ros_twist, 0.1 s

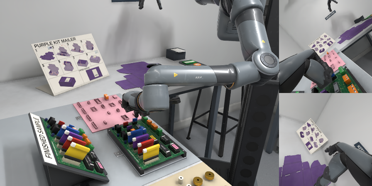R 507 -196 1239, 0 0 -100, 100 0 0, 96, tips 17 -13 122, 29 106 123, 6 107 125, -18 107 121. L 393 497 921, 27 -29 -92, -66 64 -40, 0, tips 35 -44 85, 22 -34 118, 6 -44 75, -13 -40 67. Base. Camera 159 1225 1342, 26 -88 -41, -96 -28 0

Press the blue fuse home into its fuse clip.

right_twist: {linear: {x: 0.000, y: 0.000, z: 0.000}, angular: {x: 0.00, y: 0.00, z: 0.00}}
right_gripper: {position: 0.096}
right_thumb: {thumb_x: 0.000, thumb_y: 0.000, thumb_z: 0.000}
right_index: {index_x: 0.000, index_y: 0.000, index_z: 0.000}
right_middle: {middle_x: 0.000, middle_y: 0.000, middle_z: 0.000}
right_ring: {ring_x: 0.000, ring_y: 0.000, ring_z: 0.000}
left_twist: {linear: {x: 0.000, y: 0.000, z: 0.000}, angular: {x: 0.00, y: 0.00, z: 0.00}}
left_gripper: {position: 0.000}
left_thumb: {thumb_x: 0.002, thumb_y: -0.010, thumb_z: 0.020}
left_index: {index_x: 0.000, index_y: 0.000, index_z: 0.000}
left_middle: {middle_x: 0.000, middle_y: 0.000, middle_z: 0.000}
left_ring: {ring_x: 0.000, ring_y: 0.000, ring_z: 0.000}
cmd_vel: {linear: {x: 0.000, y: 0.000}, angular: {z: 0.00}}
